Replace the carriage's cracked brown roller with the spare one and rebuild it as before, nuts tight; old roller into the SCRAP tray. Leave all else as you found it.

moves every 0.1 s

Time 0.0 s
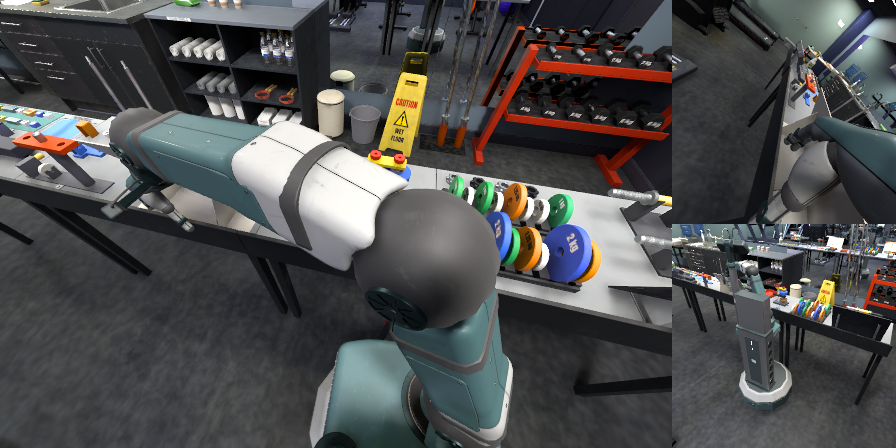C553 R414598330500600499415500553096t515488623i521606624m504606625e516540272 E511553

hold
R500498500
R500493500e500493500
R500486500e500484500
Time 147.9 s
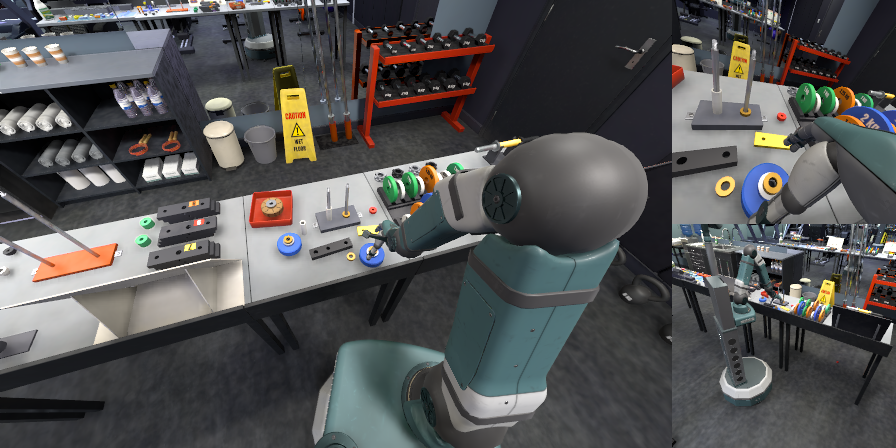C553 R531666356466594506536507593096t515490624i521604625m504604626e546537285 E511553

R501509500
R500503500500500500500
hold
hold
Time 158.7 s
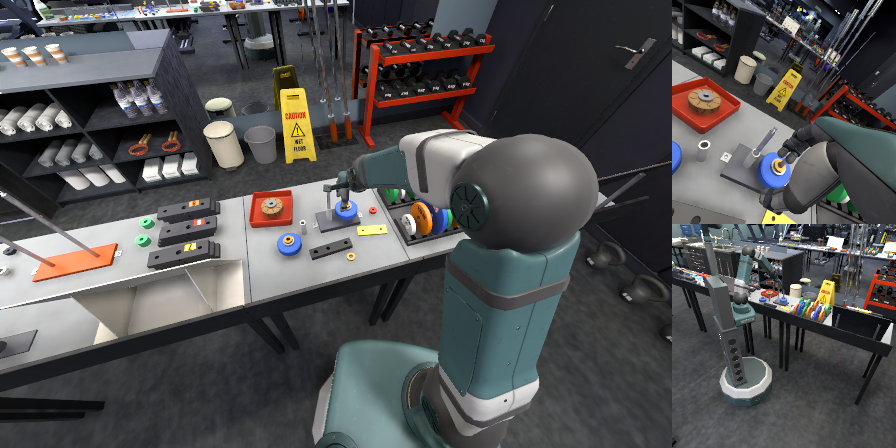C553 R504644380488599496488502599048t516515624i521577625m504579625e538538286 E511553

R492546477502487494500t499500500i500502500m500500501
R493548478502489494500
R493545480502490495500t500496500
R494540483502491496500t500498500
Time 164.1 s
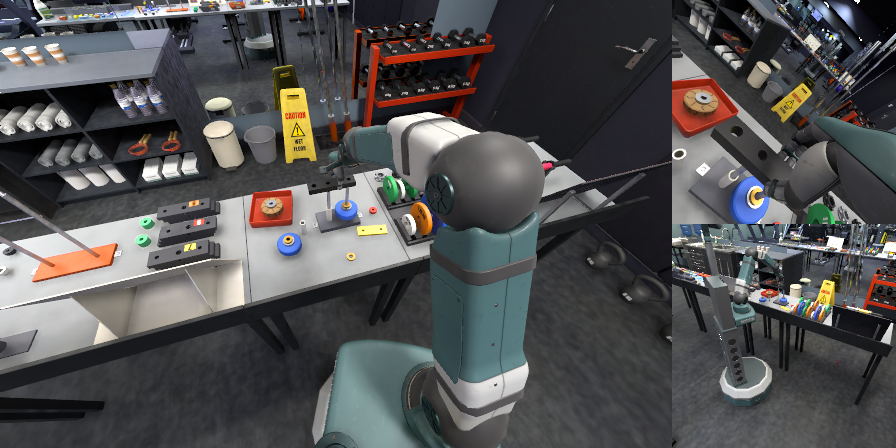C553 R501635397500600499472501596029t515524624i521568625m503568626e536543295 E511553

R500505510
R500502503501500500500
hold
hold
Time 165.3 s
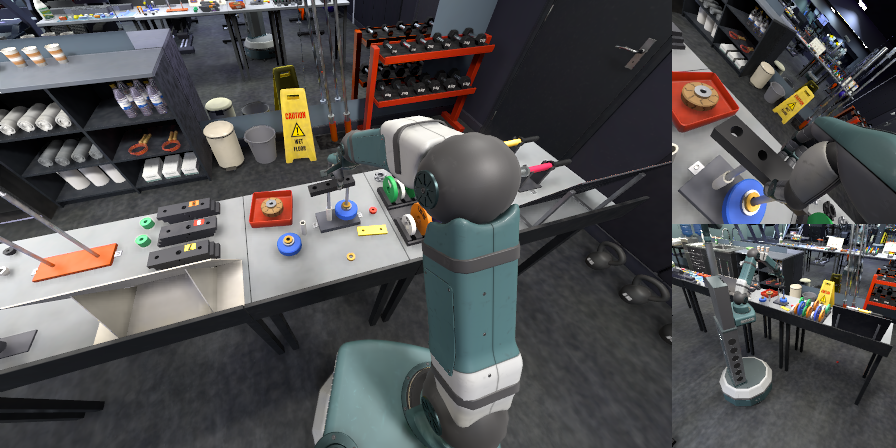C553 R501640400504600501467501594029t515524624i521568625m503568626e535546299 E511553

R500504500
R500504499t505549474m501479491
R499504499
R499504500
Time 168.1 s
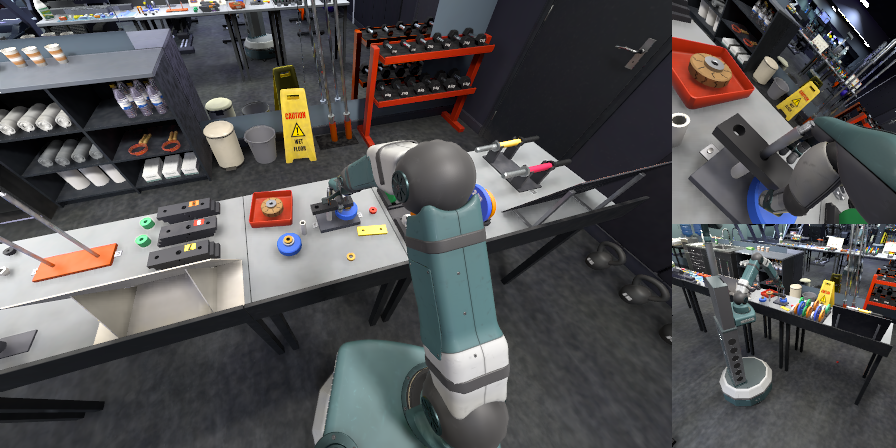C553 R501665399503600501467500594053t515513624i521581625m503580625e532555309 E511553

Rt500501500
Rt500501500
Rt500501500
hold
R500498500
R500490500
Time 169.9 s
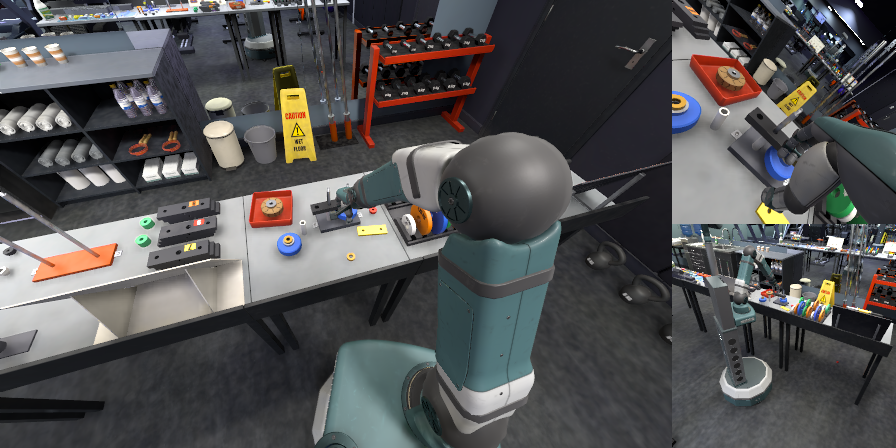C553 R508656375501600501469500595044t515517624i521576625m504577625e537540289 E511553

R510541464500501501500
R510541466500501501500
R509538469499501501500
R506532479
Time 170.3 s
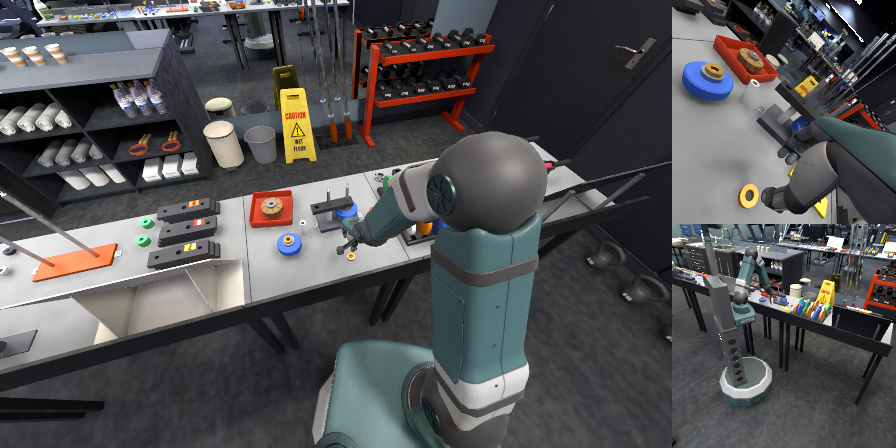C553 R512673360500600500471500596044t515517624i521576625m504577625e536543294 E511553

R503524489
R501513496
R500504499
hold
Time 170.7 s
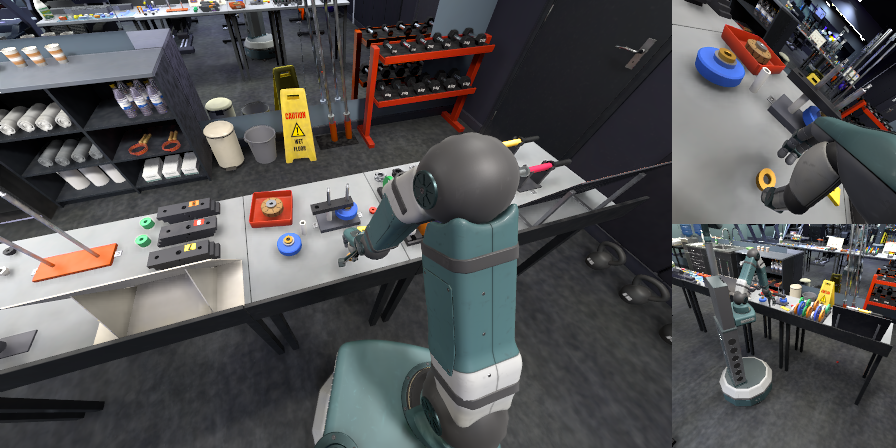C553 R513680357500600500471500596044t515517624i521576625m504577625e534546298 E511553

hold
R500505500
R500511499
R500514500
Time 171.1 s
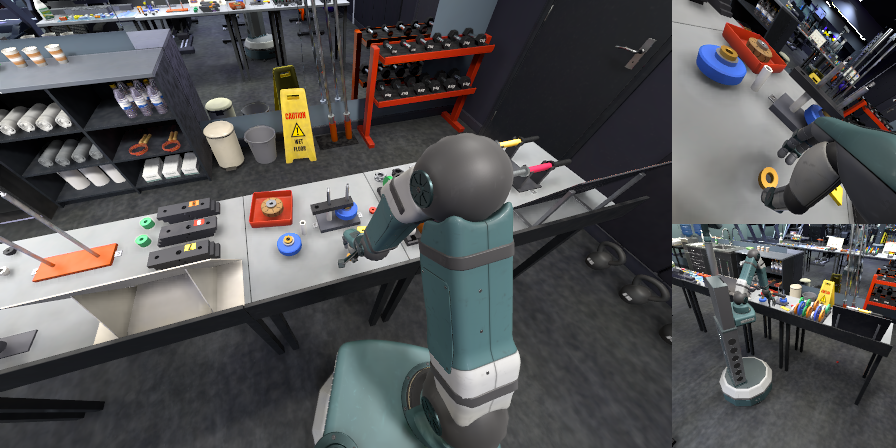C553 R513682357500600500471500596044t515517624i521576625m504577625e534547300 E511553

R500514500
R500512500
R500509500
R500505500
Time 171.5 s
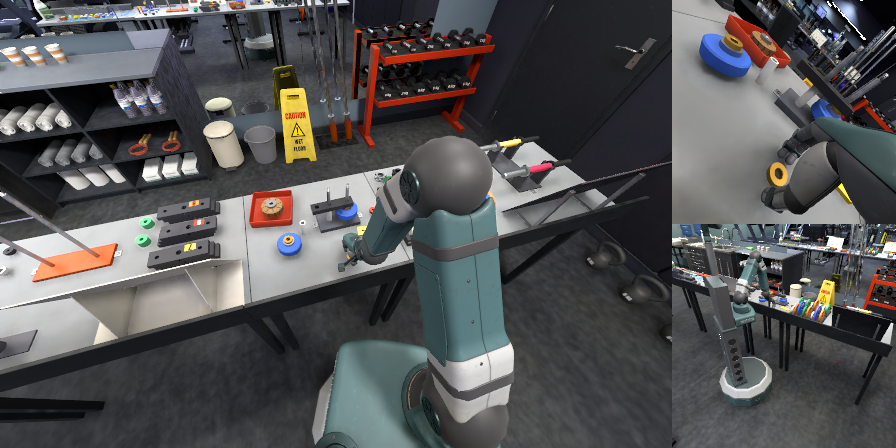C553 R513687357500600500471500596044t515517624i521576625m504577625e532551305 E511553

hold
hold
Rt500505500i500495500m500496500
hold
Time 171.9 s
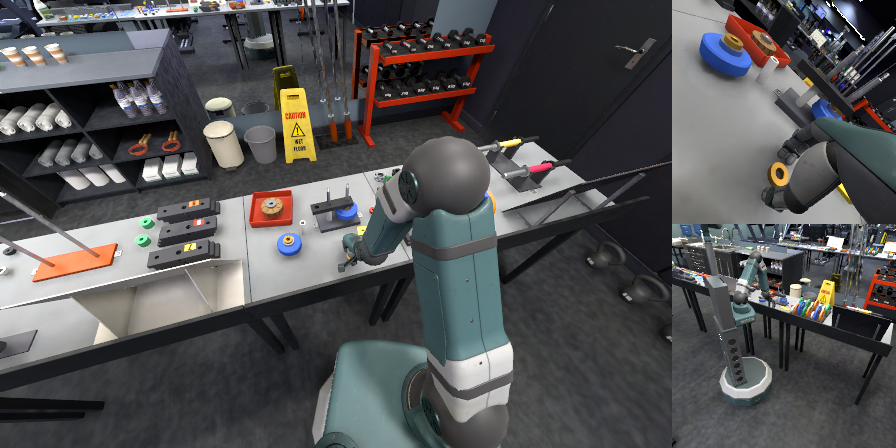C553 R512687357500600500471500596040t515520624i521574625m504575625e532551305 E511553

Rm500496500
Rt500504500i500495500m500496500
Rm500496500
Rt500503500i500495500m500496500
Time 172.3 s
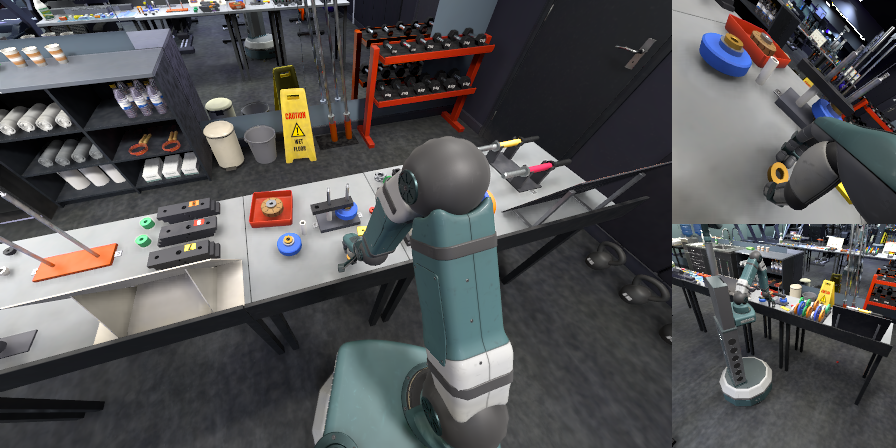C553 R512687357500600500471500596031t515524624i521570625m504570625e532551305 E511553

Rt500503500i500495500m500496500
Rt500503500i500495500m500496500
Rt500503500i500495500m500495500
Rt500498500i500494500m500501500
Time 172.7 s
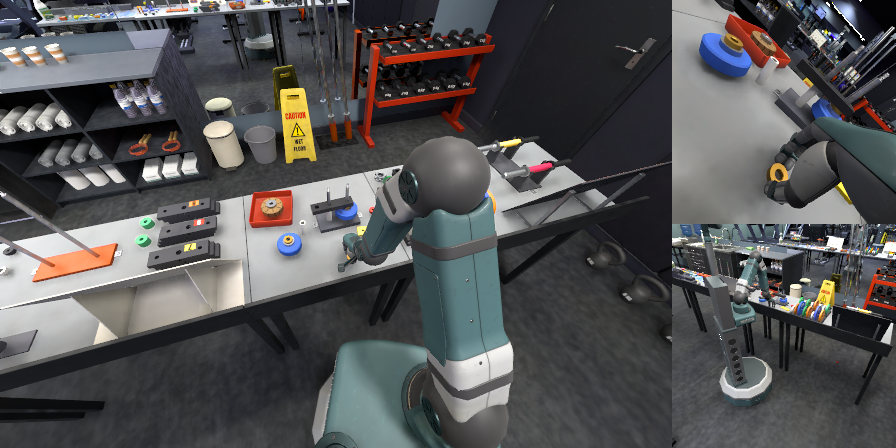C553 R512687357500600500471500596025t515525624i521565626m504566626e532551305 E511553

Ri500494500
Rt500504499i500498499m500498499
Rt501509499i500497498m500496499
Rt501512498i500495498m500495499
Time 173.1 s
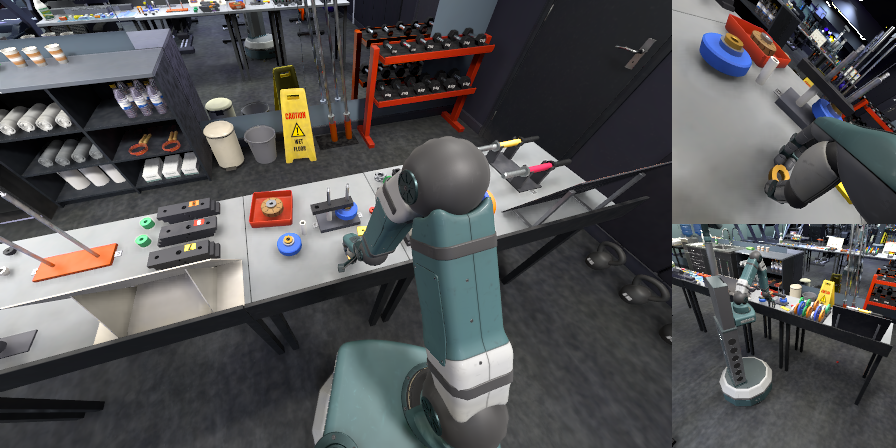C553 R512687357500600500471500596022t515527624i521562625m504566625e532551305 E511553

hold
Ri500495499m500495499
Ri499495499
hold
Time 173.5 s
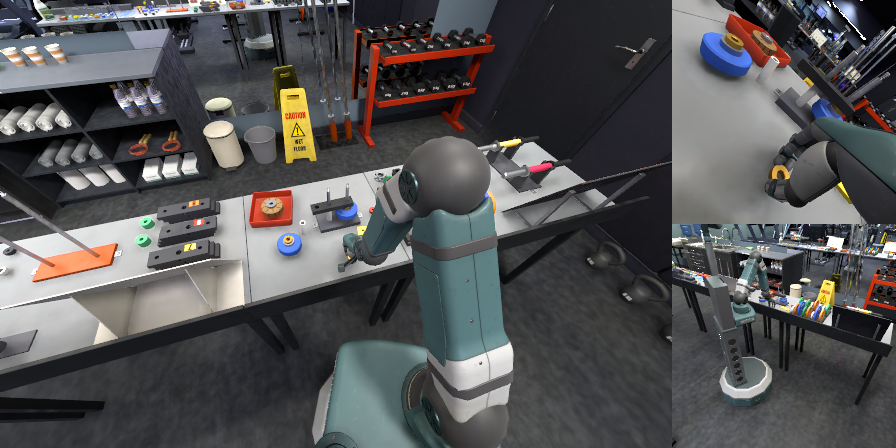C553 R512687357500600500471500596021t515527624i521561625m503565625e532551305 E511553

hold
R500492502
R500483505
R499472514500501500500t500506499i500497499m501497499
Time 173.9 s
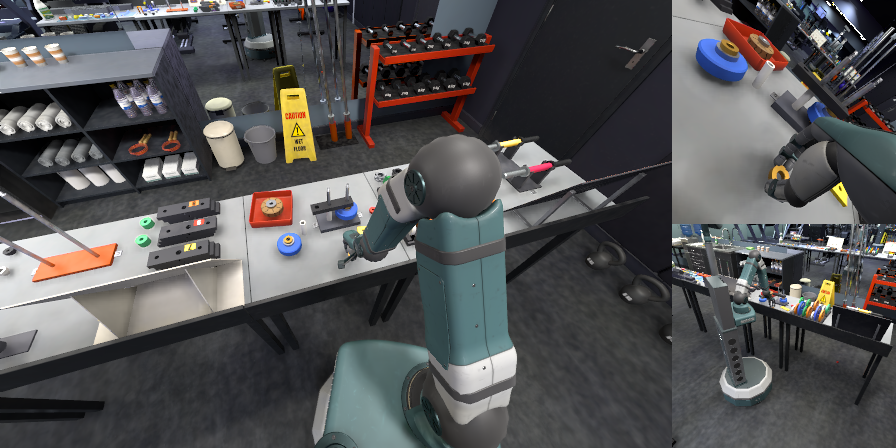C553 R512683358500600500471500596021t515527624i521561625m503565625e533549302 E511553

R498465523
R498461529500501500500
R498459531500502500500t500507498
R498459532
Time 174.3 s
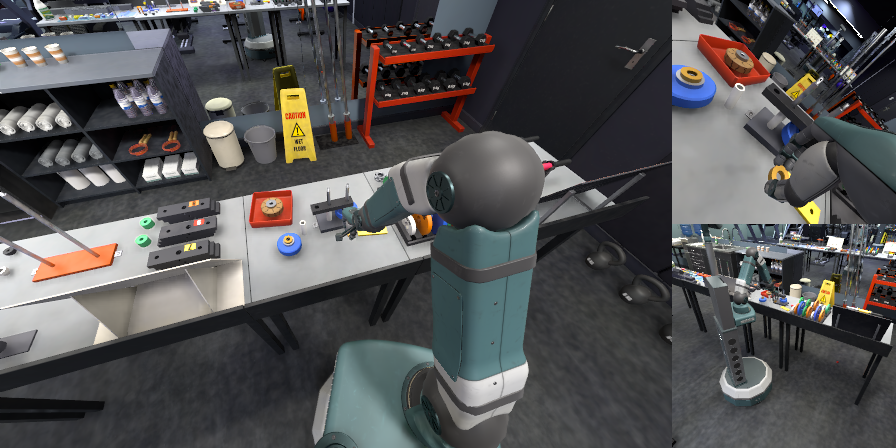C553 R511666371500600500473500596021t515527624i521561625m504565625e536543295 E511553

R498459533501501500500
R498459533501501500500
R498458533500501500500
R498459532500502500500t500508499m500496499
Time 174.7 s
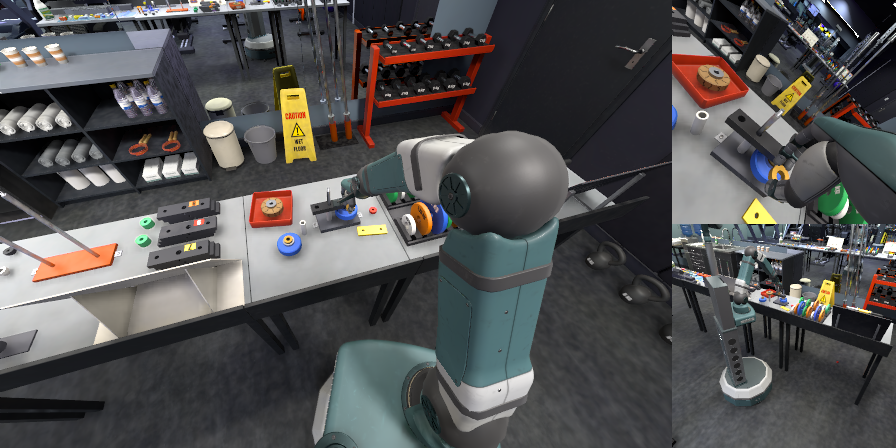C553 R510648385500600500475500597021t515527624i521561625m504565625e538541291 E511553

R498461533t500510498i500496498m500495498
R498468534
R498478533500501500500
R499493526i500496499
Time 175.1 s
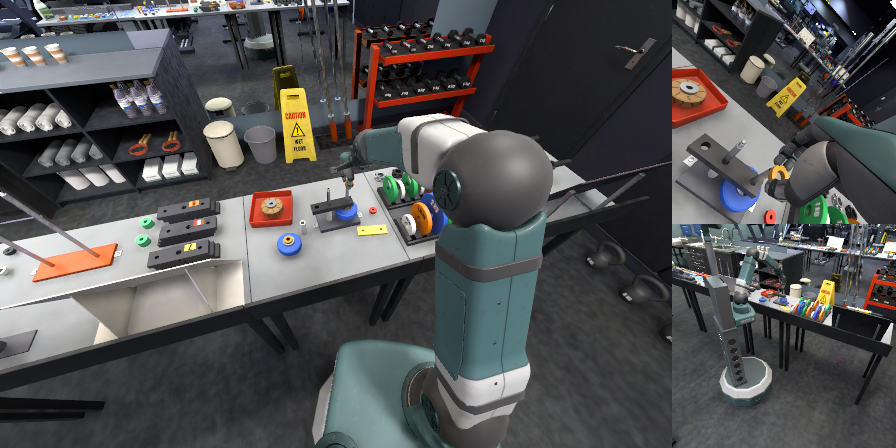C553 R509636399500600500477500597021t515527624i521561624m504565625e538543294 E511553

R499505517
R500506508501500500500t499508498i500497500
R500502503t499506499i500498500m500496499
hold
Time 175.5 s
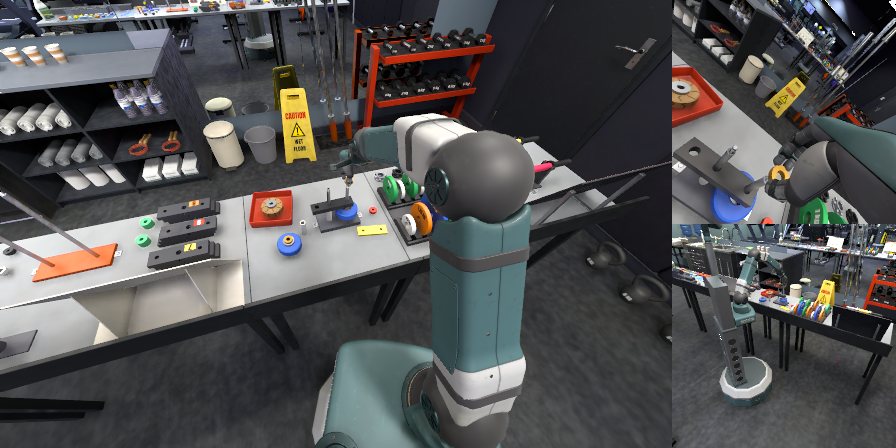C553 R509638402500600500477500597021t515527624i522561625m504565625e537545298 E511553

hold
Rt500507498
R499502500
R498504500
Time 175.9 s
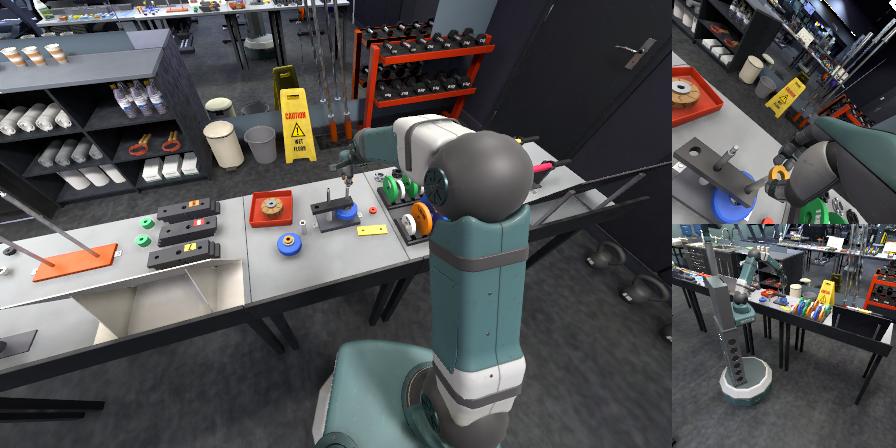C553 R509639402500600500477500597021t515527624i522561625m504565626e537545299 E511553

R498505501
R499504501
R499504500
R499505499
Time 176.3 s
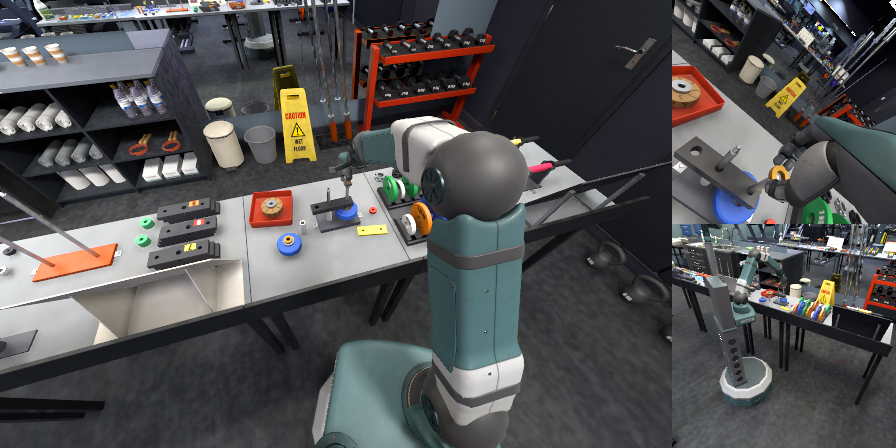C553 R508641402500600500477500597021t515527624i522561625m504565626e537546299 E511553

R500505500
R500505500
R500505500
R500505500
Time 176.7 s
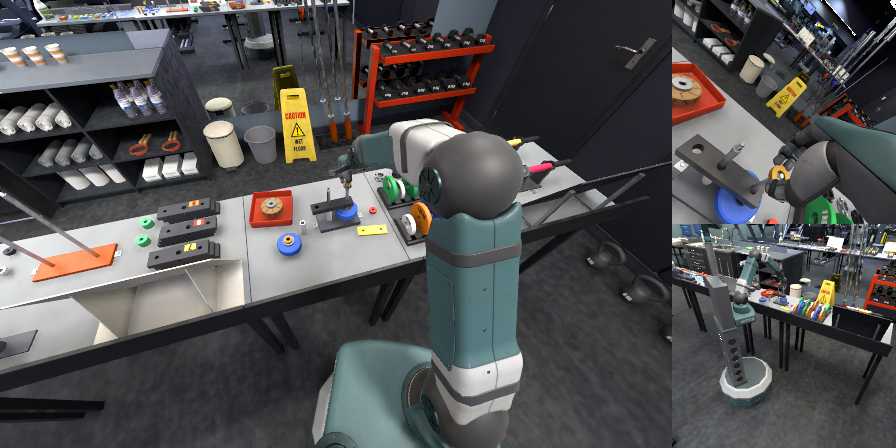C553 R508643402500600500477500597021t515527624i522561625m504565626e537547300 E511553

R500505500
R500506500
R500505500
R500505500
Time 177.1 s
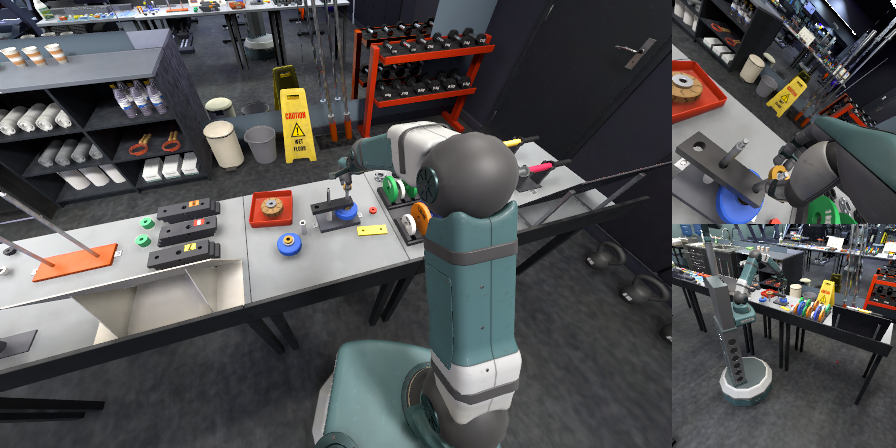C553 R508646402500600500477500597021t515527624i522561625m504565626e537547301 E511553

hold
hold
hold
R500506500
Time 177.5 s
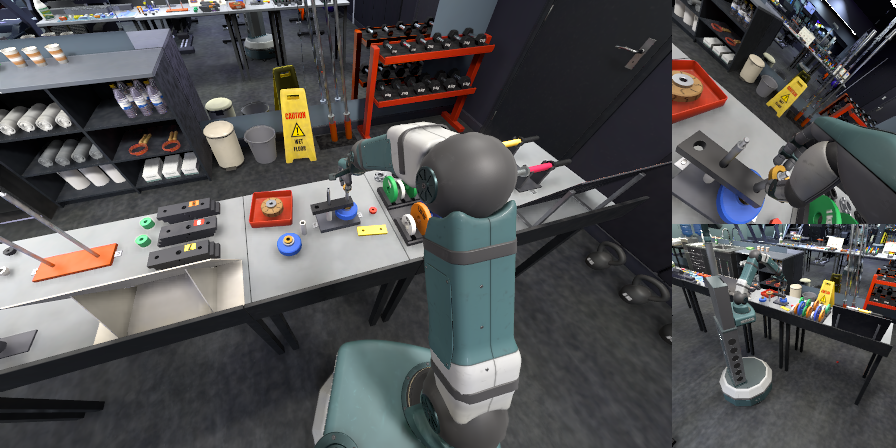C553 R508646402500600500477500597021t515527624i522561625m504565626e536548302 E511553

R500514500
R501522500
R501526500
R500523500
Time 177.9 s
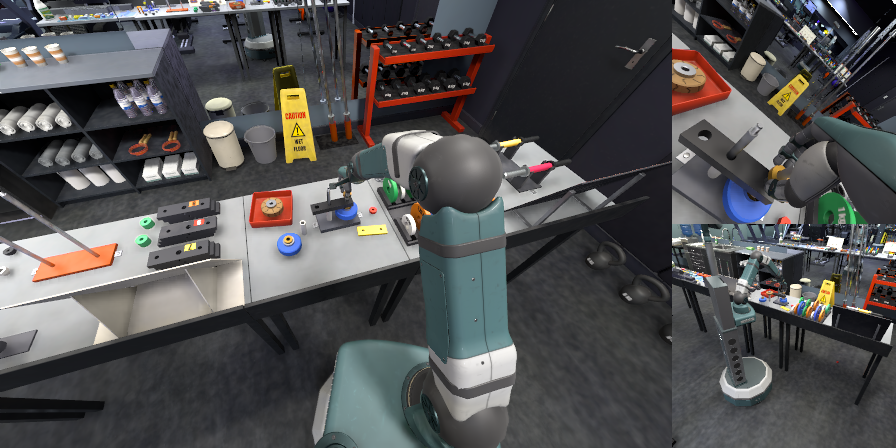C553 R508656402500600500477500597021t515527624i522561625m504565626e536550305 E511553

R500517500500500500500
R500512500
R500509500t500505499i499498499
R500505500t500502500i500499500m500499500
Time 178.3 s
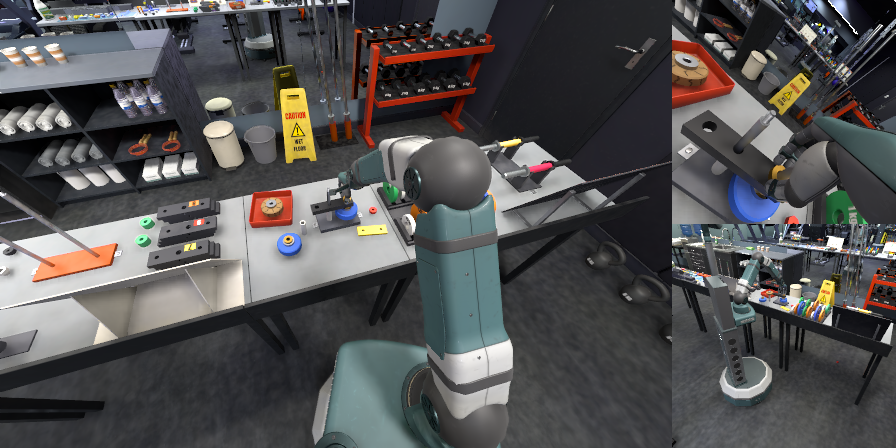C553 R508661402500600500477500597022t515527624i521561625m504565626e535553308 E511553

Rt500499500i500501500m500501500
Rt500497500i500503500m500504500
Rt500495500i500505500m500505500
Rt500489500i500514500m500510500
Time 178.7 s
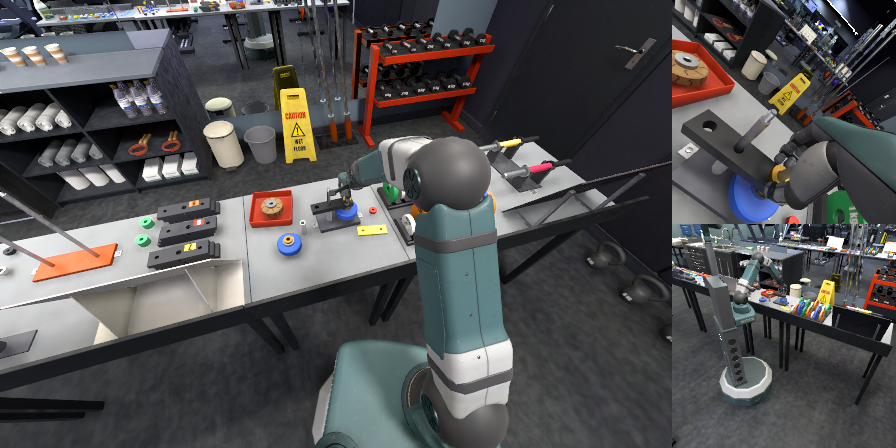C553 R508661402500600500477500597030t515522624i521566625m503570626e535553308 E511553

Rt500494500i500512500
Rm501505500
hold
hold
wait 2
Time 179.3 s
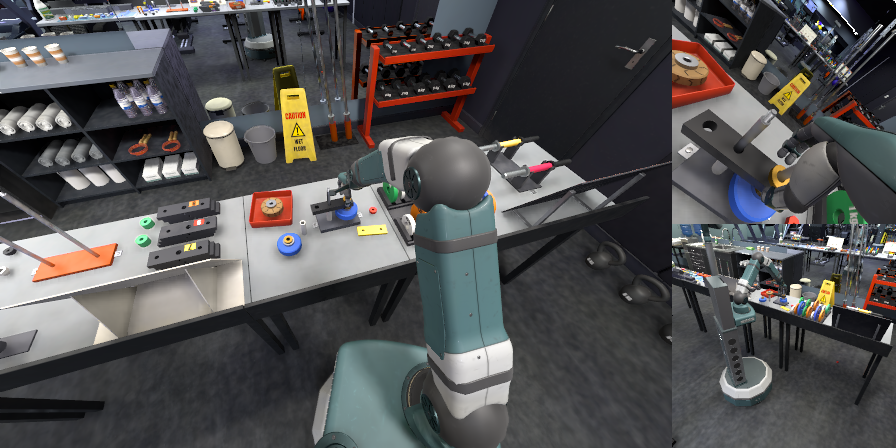C553 R508661402500600500477500597044t515517624i521576625m504577626e535553308 E511553

R500492500
R500481500
R500467499
R500459499
